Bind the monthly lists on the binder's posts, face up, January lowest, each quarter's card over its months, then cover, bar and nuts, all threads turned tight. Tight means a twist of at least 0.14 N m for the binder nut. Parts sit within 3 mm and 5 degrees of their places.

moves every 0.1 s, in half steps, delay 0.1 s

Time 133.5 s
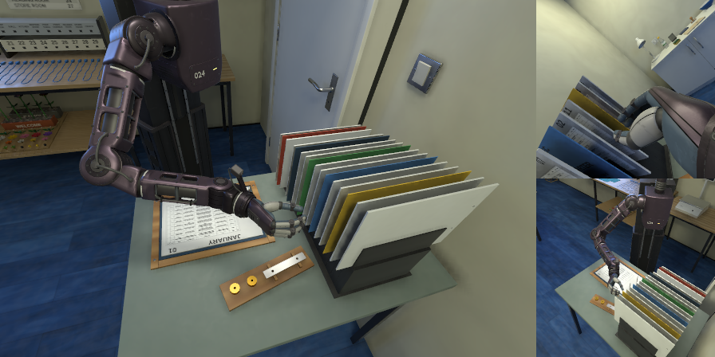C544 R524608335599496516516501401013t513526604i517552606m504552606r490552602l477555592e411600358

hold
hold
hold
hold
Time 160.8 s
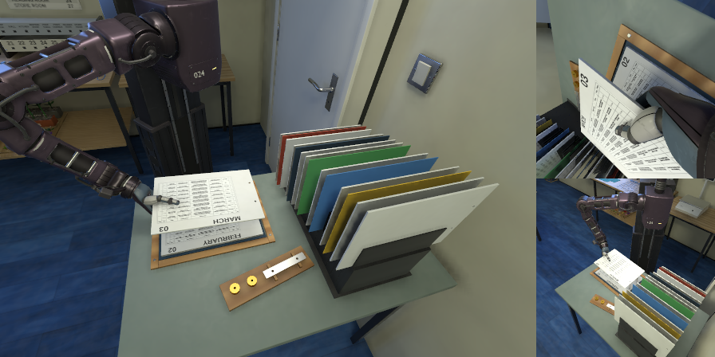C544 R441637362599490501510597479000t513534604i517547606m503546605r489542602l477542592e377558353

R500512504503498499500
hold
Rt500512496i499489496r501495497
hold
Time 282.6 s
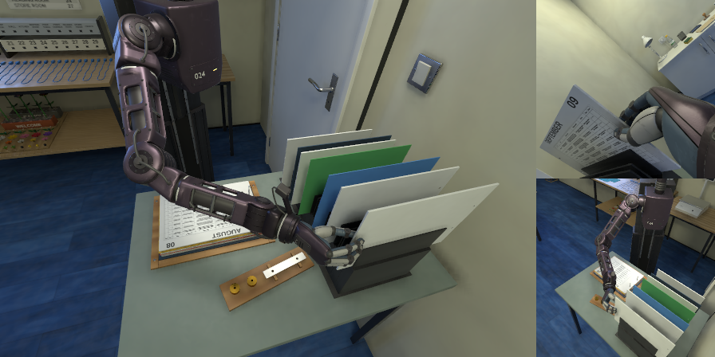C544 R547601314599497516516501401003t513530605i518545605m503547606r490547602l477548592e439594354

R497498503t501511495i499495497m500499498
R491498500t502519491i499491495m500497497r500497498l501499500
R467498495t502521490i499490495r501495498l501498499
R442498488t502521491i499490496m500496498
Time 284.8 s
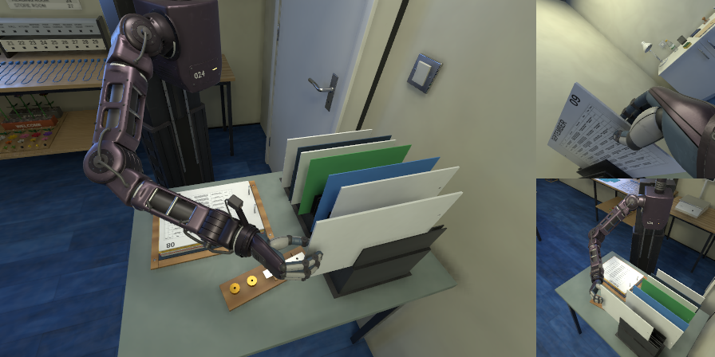C544 R526601308597492521521497402013t512526604i517551605m503551605r489552602l476552592e420593351

R543500512489478480500
R548500514488476477500
R550502515488476477500
R537498514492482483500
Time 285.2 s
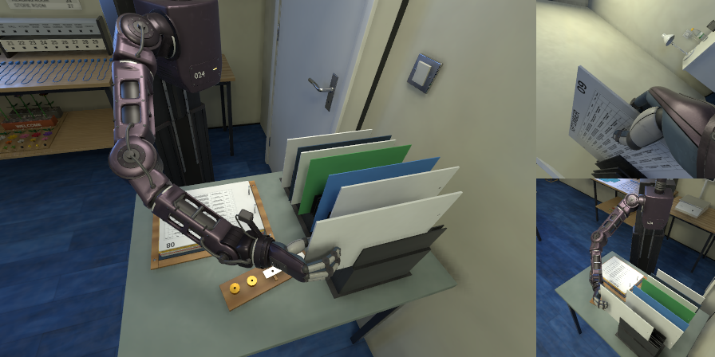C544 R535601311591480536534486407013t512526604i517552605m503552605r490553602l477554592e435588349

hold
hold
R496498500500500500500
hold
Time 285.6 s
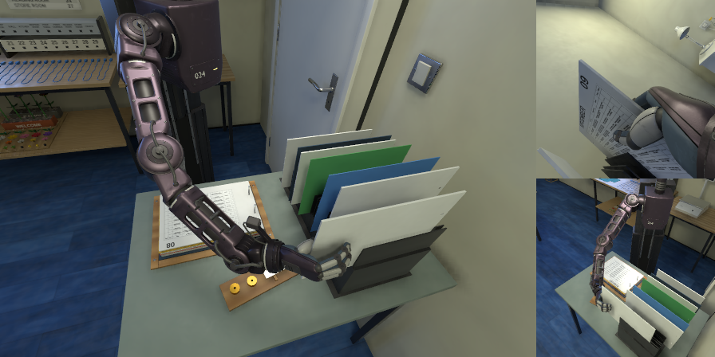C544 R538600312587476542539482410013t512526604i517552605m503552605r490553602l477554592e446588352

hold
Rt500505500i500497500m500495500r500495500l500494500
R501498503
R503498503i500496500r500495500l500494500
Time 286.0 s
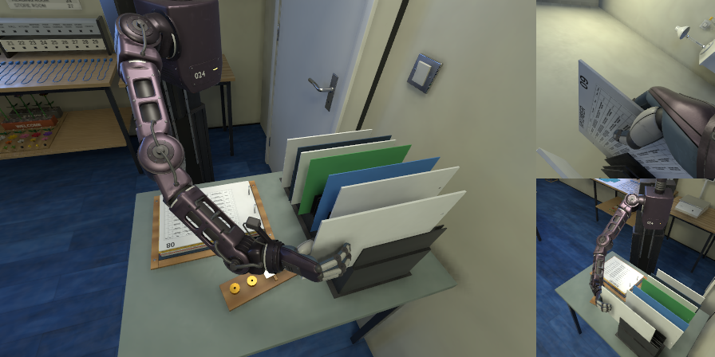C544 R538601312587477543539482410010t512528604i517551605m503550605r490551602l477552592e447587352

Rt500504500i500496500m501495500r500495500l500494500
R504500506t500504500i500496500m500495500r500495500
Rt500501500i500496500m500495500r500495500
R503498503t500503499i500499500m500500499l500498499
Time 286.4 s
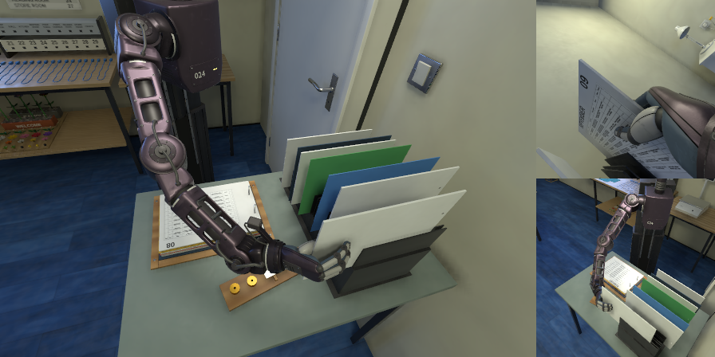C544 R539601312587476542539482410002t513532605i517547605m503545606r490545602l477545592e448588353

R497496501t501508496i500497498m501499498r500498500
R468486493t501514494i500494497m501498498
R433476484r500498499
R404476476t501512496m500497499r500497499
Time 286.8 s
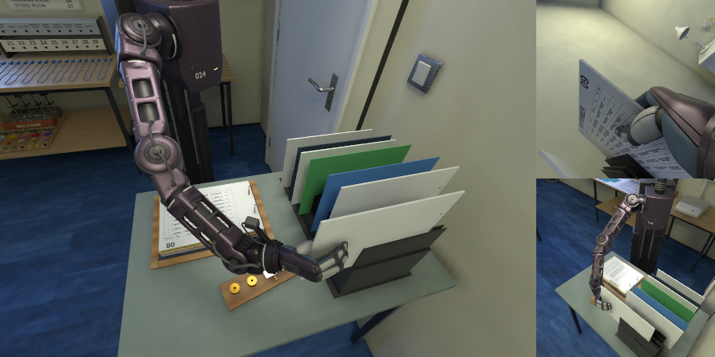C544 R536600311588477542539482410000t513533604i518547605m504545605r489543603l477543591e445587352

R394484474
R393490471
R391494470
R388496471
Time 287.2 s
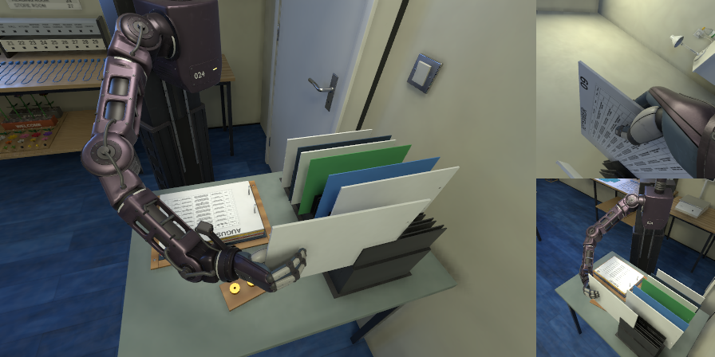C544 R514597305588477542539482410000t513533604i518547605m504545605r489542602l477543591e425584346

R387498473
R390500476503500499500
R397502486504500500500
R412508507512500503500
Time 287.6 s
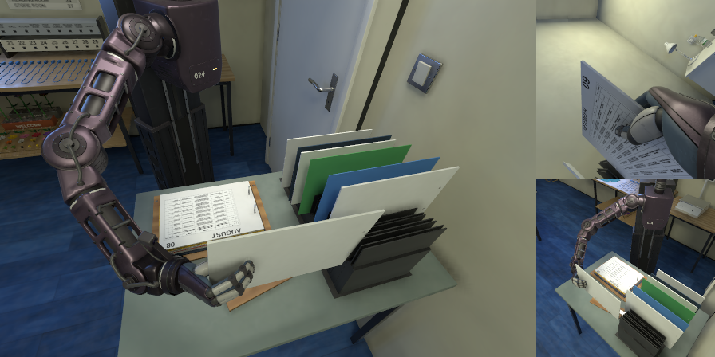C544 R492597299588477542538483409000t513533604i518547605m504545605r489541602l477543591e410580345

R426516531522500505500
R439524554532502507500
R451528568535502509500
R454532576537502510500i499492497
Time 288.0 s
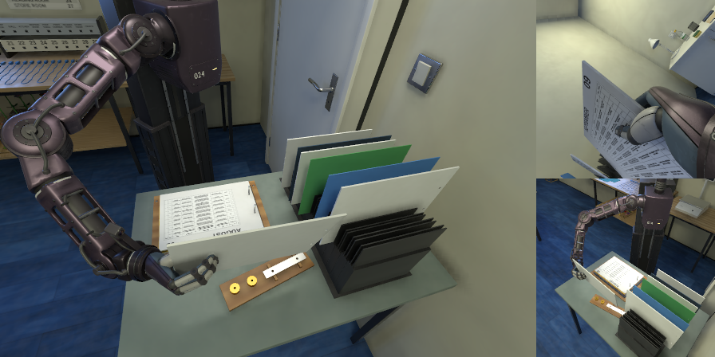C544 R477601305590474536538500407000t513533604i518547605m504545605r489541602l477543591e395574347

R456534577539502510500
R456534577539500510500
R456532577539500510500
R453532578539500510500
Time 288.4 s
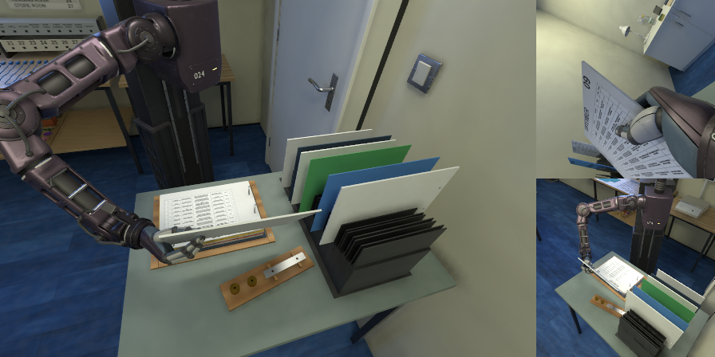C544 R468609320592473528535528411000t513534604i517547605m504545605r489541602l477543591e385565349

R454530576539502510500
R457530573536502511500
R459530569536500511500
R461528566537500510500
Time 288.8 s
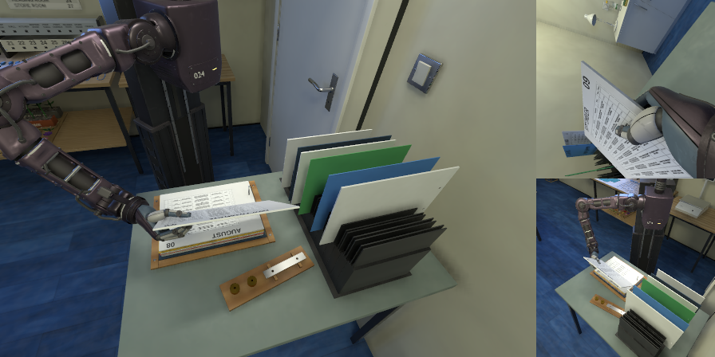C544 R458615335595475518530554421000t513534604i517547605m504545605r489541602l477543591e380558350

R461528566539502510500
R463526565539502510500
R464526563539502510500
R464526563539500510500
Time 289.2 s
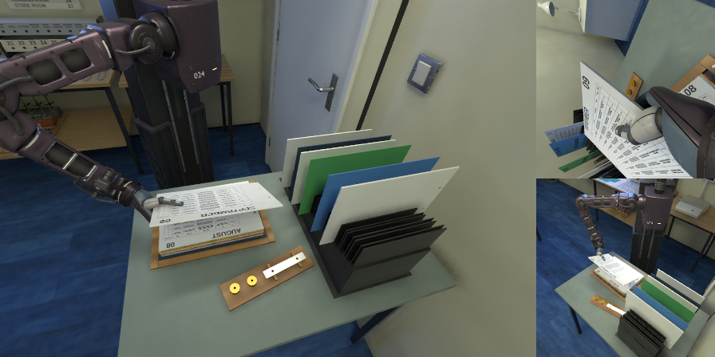C544 R450621348597478510523576439000t513534604i517547605m503545605r489542602l477543591e378554351

R464528563539500510500
R470532554537502510500
R474538545536502511500
R485548530536502511500
